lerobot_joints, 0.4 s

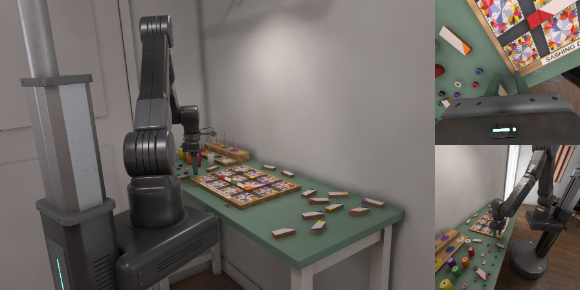R joints -41 49 90 -1 42 84, 475 276 51, 1 -1 -100, -67 -75 0, 34. Torso joints 475. Base. Camera -456 -707 478, 72 66 -24, 66 -75 -6
{"j1.pos": -41.4, "j2.pos": 48.7, "j3.pos": 89.7, "j4.pos": -0.6, "j5.pos": 41.5, "j6.pos": 83.6, "grip.pos": 31, "t1.pos": 475.0, "forward.pos": 0.0, "left.pos": 0.0, "turn_left.pos": 0.0}

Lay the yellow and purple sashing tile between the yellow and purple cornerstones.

{"j1.pos": -46.0, "j2.pos": 51.5, "j3.pos": 85.2, "j4.pos": 0.1, "j5.pos": 43.2, "j6.pos": 65.6, "grip.pos": 31, "t1.pos": 475.0, "forward.pos": 0.2, "left.pos": 0.1, "turn_left.pos": 0.0}
